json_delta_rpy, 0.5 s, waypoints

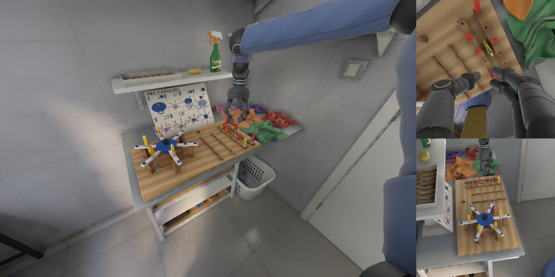R 794 -285 167, -1 -1 -100, -22 -97 1, 20, tips 0 -21 177, 15 22 178, -15 20 178. Base. Head -10 35. Camera 142 -20 517, 81 -14 -58, -17 -99 0

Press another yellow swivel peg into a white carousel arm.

{"arm": {"position": {"x": 3.9, "y": 3.1, "z": -16.8}, "rotation": {"roll": -1.7, "pitch": 0.2, "yaw": -40.7}, "grip": 0.08, "thumb": {"thumb_x": 0.0, "thumb_y": 3.8, "thumb_z": -1.1}, "index": {"index_x": 0.0, "index_y": -3.3, "index_z": -0.1}, "middle": {"middle_x": 0.0, "middle_y": -5.1, "middle_z": -1.1}}, "base": {"forward": -0.1, "left": 0.5, "turn_left": 0.0}, "head": {"pan": 0.1, "tilt": 0.1}}
